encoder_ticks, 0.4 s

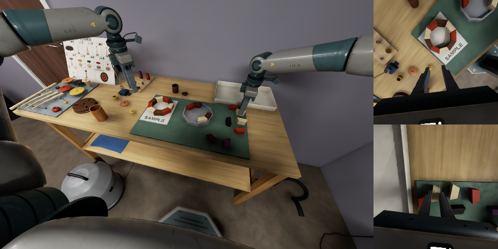R joints 110 23 -126 81 -67 66 147, 698 -174 46, 0 0 -100, -99 16 0, 23. L joints 119 54 -114 95 -73 89 -3, 610 390 174, -1 0 -100, -65 -76 1, 39. Torso joints 648. Camera 133 17 520, 64 14 -75, 21 -98 0
3295,2313,612,2975,1290,2803,3719,23,3397,2662,756,3125,1214,3060,2012,39,648

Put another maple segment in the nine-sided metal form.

3313,2264,670,2970,1304,2861,3555,0,3397,2662,755,3124,1214,3060,2011,39,648
